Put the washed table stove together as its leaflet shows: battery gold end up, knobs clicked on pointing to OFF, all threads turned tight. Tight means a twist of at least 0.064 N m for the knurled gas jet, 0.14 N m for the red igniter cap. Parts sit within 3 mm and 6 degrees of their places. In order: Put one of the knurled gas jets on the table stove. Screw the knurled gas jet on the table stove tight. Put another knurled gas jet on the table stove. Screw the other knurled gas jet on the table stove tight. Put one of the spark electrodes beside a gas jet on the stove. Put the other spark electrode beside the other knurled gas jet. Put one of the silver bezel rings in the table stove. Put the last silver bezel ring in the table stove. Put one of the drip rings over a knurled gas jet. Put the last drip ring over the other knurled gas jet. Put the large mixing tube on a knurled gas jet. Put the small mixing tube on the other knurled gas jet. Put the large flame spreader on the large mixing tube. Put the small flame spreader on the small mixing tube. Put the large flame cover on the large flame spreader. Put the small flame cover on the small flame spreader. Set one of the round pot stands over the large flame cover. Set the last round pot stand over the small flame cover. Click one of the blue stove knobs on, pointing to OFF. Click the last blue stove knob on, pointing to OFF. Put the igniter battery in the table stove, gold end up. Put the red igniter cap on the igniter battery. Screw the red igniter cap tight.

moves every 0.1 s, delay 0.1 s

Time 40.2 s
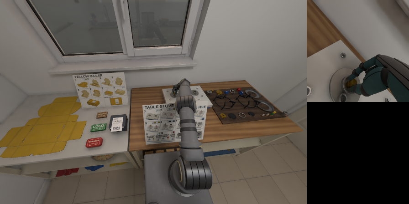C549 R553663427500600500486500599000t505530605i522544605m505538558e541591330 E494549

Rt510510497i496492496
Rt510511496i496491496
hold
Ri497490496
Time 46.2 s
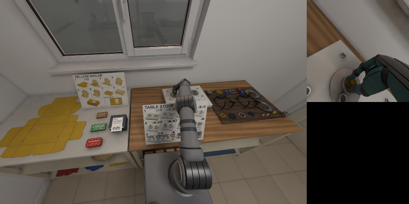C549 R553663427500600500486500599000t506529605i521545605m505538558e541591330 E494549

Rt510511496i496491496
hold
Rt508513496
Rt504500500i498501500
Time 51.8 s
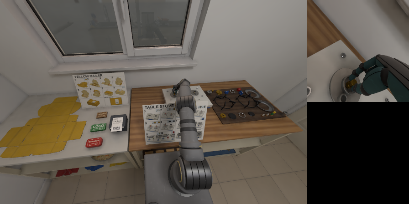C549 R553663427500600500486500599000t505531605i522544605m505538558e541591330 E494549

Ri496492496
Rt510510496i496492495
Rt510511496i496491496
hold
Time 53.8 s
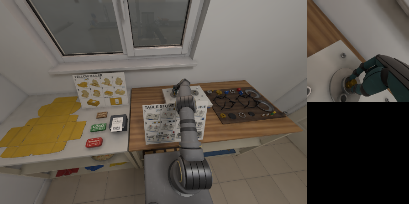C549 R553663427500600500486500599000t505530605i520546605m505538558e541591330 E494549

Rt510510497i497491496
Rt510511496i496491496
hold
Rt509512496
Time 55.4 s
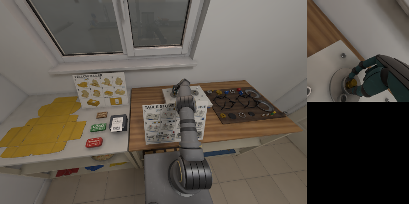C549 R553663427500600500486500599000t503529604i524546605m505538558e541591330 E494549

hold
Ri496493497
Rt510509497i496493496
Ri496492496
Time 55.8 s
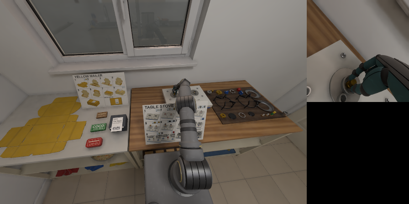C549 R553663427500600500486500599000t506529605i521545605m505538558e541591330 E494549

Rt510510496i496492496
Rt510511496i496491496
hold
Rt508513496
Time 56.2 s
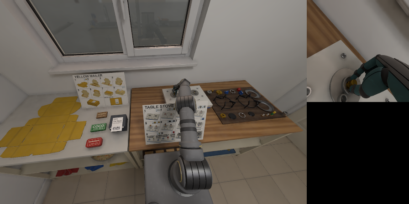C549 R553663427500600500485500599003t509527604i517547605m505538558e541591330 E494549

Rt503500500i497501500
Rt502498500i498504500
Rt501496500i498505500
Rt499497499i501504499
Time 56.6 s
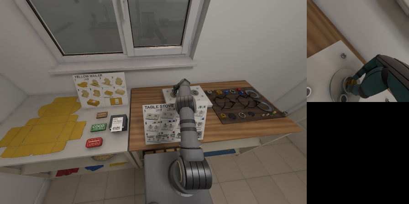C549 R553663427500600500485500599006t513526605i513550606m505538558e541591330 E494549

Rt494499500i505502500
Rt490502500i510498500
Rt489505500i511495500
Rt493506500i506494500
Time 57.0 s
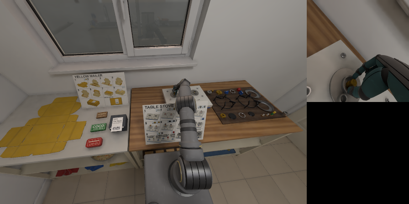C549 R553663427500600500486500599010t509523605i518553605m505538558e541591330 E494549

Rt501508499i500492499
Rt507511498i494489497
Rt510512498i494488496
Rt510507499i496492497
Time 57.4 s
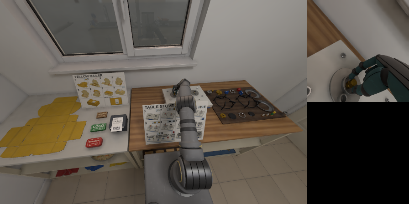C549 R553663427500600500486500599000t503530604i523546605m505538558e541591330 E494549

Ri497493497
Rt510508498i496493497
Rt510509497i496492496
Ri496491496
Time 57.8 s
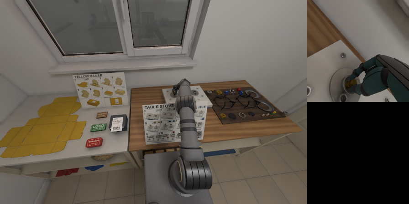C549 R553663427500600500486500599000t506529605i521545605m505538558e541591330 E494549

Rt510511496
Ri497490496
Rt509513496
hold
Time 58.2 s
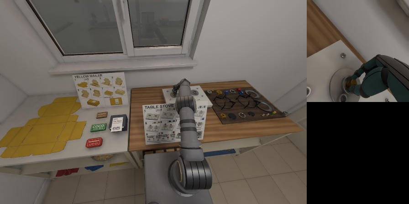C549 R553663427500600500486500599003t509527605i517548606m505538558e541591330 E494549

Rt504499500i498502500
Rt503496499i498505499
Rt501496499i499505499
Rt496497499i503503499
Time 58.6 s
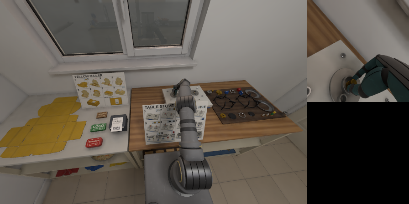C549 R553663427500600500485500599006t513526605i514550606m505538558e541591330 E494549

Rt491500500i508500500
Rt489504500i511496500
Rt491506500i508494500
Rt498508500i503493500
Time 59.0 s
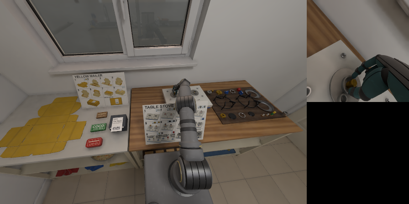C549 R553663427500600500486500599009t506524604i521552605m505538558e541591330 E494549

Rt505510499i497490498
Rt509512498i494488496
Rt511508499i495491497
hold
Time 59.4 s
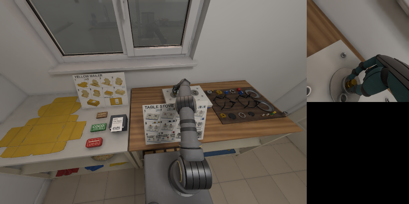C549 R553663427500600500486500599000t505530604i522544604m505538558e541591330 E494549

Rt510508498i496493497
hold
Rt510510497i496492496
Rt510511496i496491496
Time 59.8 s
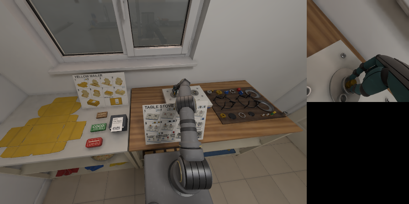C549 R553663427500600500485500599000t507529605i520546605m505538558e541591330 E494549

hold
Ri497490496
Rt508513496
Rt505500500i497502500
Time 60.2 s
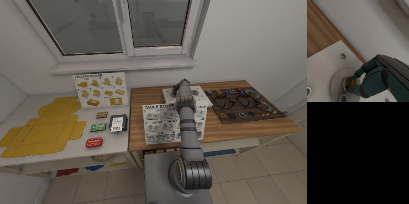C549 R553663427500600500485500599003t509527605i516548605m505538558e541591330 E494549

Rt505497500i498505500
Rt504496500i498506500
Rt499497499i502504499
Rt493499500i506501500
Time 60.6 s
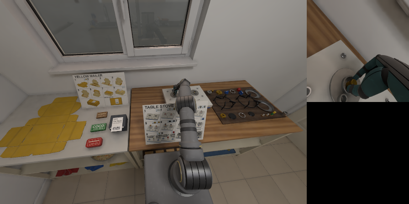C549 R553663427500600500485500599008t514524605i513552605m505538558e541591330 E494549

Rt489503500i510497500
Rt489505500i510495500
Rt495507500i506494500
Rt503509499i499491499
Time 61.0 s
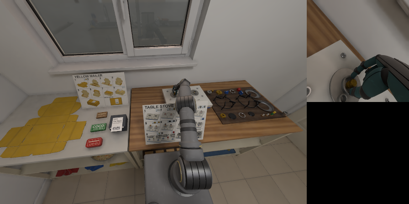C549 R553663427500600500486500599007t504525605i522551605m505538558e541591330 E494549

Rt508512498i494488497
Rt510512498i494488496
Rt510507499i496492497
Ri496493497
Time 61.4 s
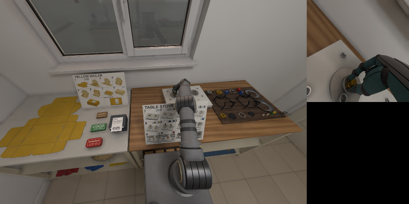C549 R553663427500600500486500599000t505530605i522545605m505538558e541591330 E494549

Rt510508497
Rt510509497i496492496
Rt510510496i496492495
hold
Rt511511496i497491496
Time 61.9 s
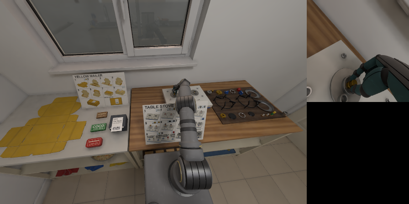C549 R553663427500600500485500599000t506529604i519545605m505538558e541591330 E494549

Rt511512496
hold
Rt508508498i499495498
Rt504500499i498503500
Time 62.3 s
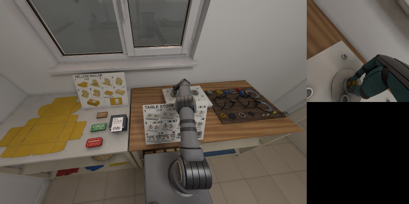C549 R552663427500600500485500599002t511527604i515546605m505538558e541591330 E494549

Rt500494500i498508500
hold
hold
Rt499498500
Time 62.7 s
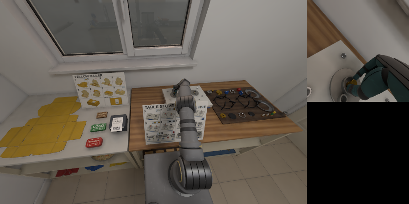C549 R553663427500600500485500599009t514524604i513552605m505538558e541591330 E494549

Ri501501500
Rt500501500i500500501
Rt499501500i499501500m500499503
Ri499501500
Rm500499503
Rt499504500i500496500m500500502
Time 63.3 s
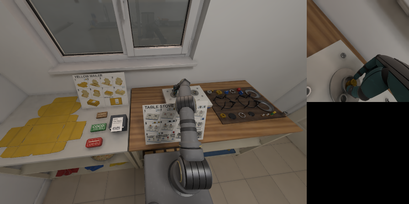C549 R553663427500600500486500599010t513523604i513555605m505537560e541591330 E494549

R500500499i500496500
Rm500500501
Rt500501500i500496500
R500500500t500498500i500498500
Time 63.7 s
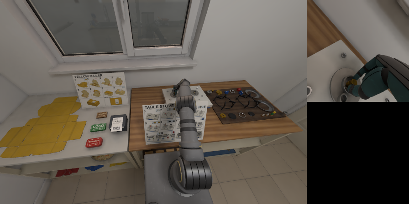C549 R553663427500600500486500599006t513526604i513552605m505537562e541591330 E494549

Rt501505499i501495499
Rt501511497i502489496m500500498
Rt502516495i503485494m500500497
hold
Rt501515495i502485494m500500497
Rt501513496i501488495m500500497
Rt501508498i501493498
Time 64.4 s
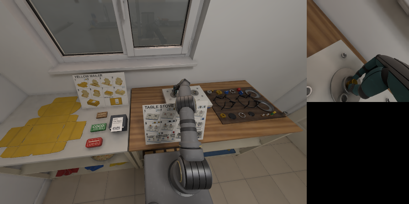C549 R553663427500600500486500599003t513528604i514550605m505536559e541591330 E494549

Rt501506498i501494498m500500497
hold
R501500500m500500498
Rm500500498
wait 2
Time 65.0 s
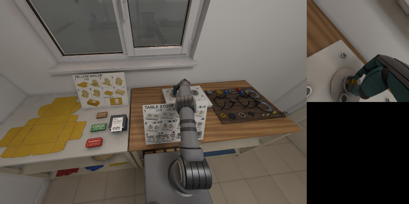C549 R553663427500600500486500599004t513527604i513550605m506537555e541591330 E494549

R501499500499500500500m500501499
Rt501507498
Rt501508498i501493498
Ri501492498
hold
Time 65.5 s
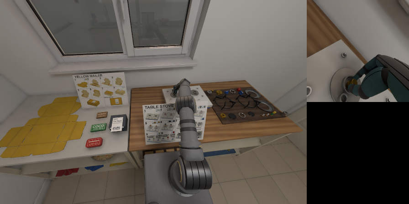C549 R553663427500600499485501599004t513527604i513550605m506538553e541592330 E494549

Ri501491497
Rt501509498
hold
Rt501510497
Ri502491497
Ri502490497
Rt501511497
Ri501489496
R501499500
Rt500512496
Rt501512496
Ri502488496
Rt501513495i502487495
R501499500500502500500t501514495
R501499500501505500500t501515494i503485494
R501499500501507499500
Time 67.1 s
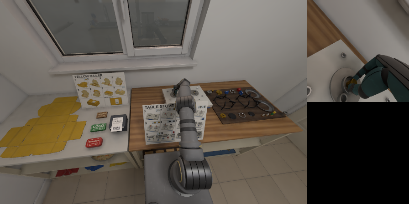C549 R553663427500600499487501599003t513528604i513550605m506538553e541592330 E494549

R501499500501509499500
R501499500500509500500
R501499500500509500500
R500499500500509500500
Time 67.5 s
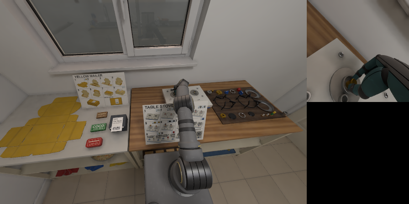C549 R553663427500600500496500600003t513528604i515549605m506538553e538590330 E494549

R501499500500509500500
R500499500500509500500
R501499499500507500500
R501499499500505500500
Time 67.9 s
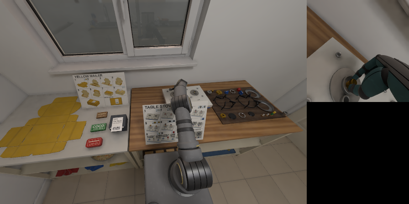C549 R553663427500600500506500600003t512528604i515549605m506538553e535590330 E494549

R501499500500503500500t504516495i501486494
R501499500500503500500
R501499500500503500500
R501499499500503500500
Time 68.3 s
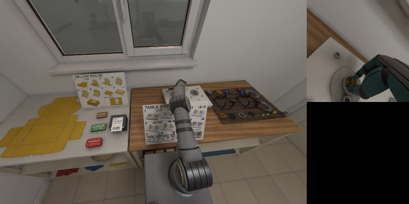C549 R553663427500600500511500599003t511527604i514549605m506538553e534590329 E494549

R501499499500503500500
R501499499499503500500
R502500500500503500500
R502500500500503500500t505516494
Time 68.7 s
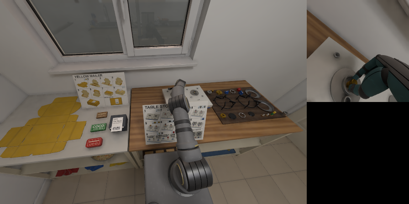C549 R553663427500600500514500599003t511528604i514549605m506538553e533590329 E494549

R502499500500503500500
R501499499500505500500
R501499499500507500500
R501500500500499500500
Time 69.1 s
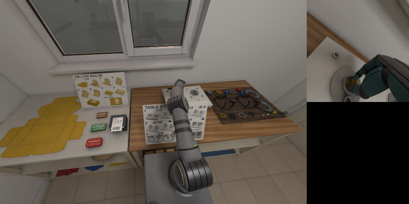C549 R553663427500600500519500598003t511528604i514549605m506538553e532591329 E494549

hold
Rt506516494i501487495
hold
hold
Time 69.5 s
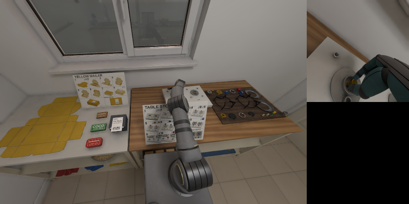C549 R553663427500600500517500599003t512528604i513549605m506538553e532591330 E494549

Rt503508498i501493498
Rt500500501i501500500
Rt500499500i500501500
Rt500499500i500502500
Rt500499499i500502500
Rt500498500i500502500
Rt501496500i500505500m500500502
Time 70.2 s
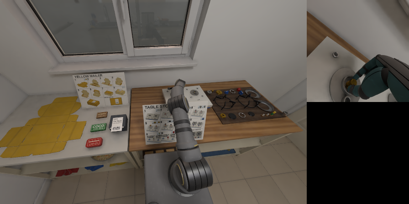C549 R553663427500600500517500599007t512525604i514552605m506538553e532591330 E494549

Rm500499506
Ri499504500m500498506
Rm500499506
R499493500t500496500i499504500m500500504
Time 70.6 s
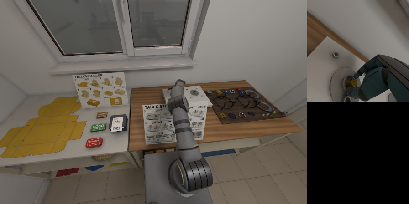C549 R553663427500600500517500599012t513521604i513557605m506536559e532591330 E494549

R498482500m500500502
R486477504501499500500t500497500m500500502
R466481510503498500500
R448490515505496499500
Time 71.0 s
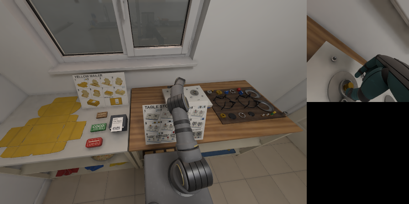C549 R551658428500600500516500599017t512518604i513560605m506536562e531589329 E494549

R439497517506496499500
R446499516505496499500
R459500512504498500500
R475499507
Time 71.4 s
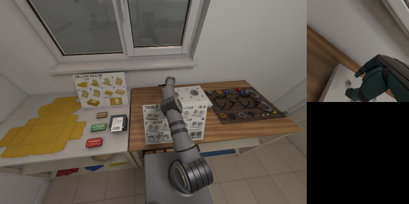C549 R532657434501600506512494599018t512518604i512560605m506536562e524592329 E494549

R488499503
R495499501501499500500
hold
hold
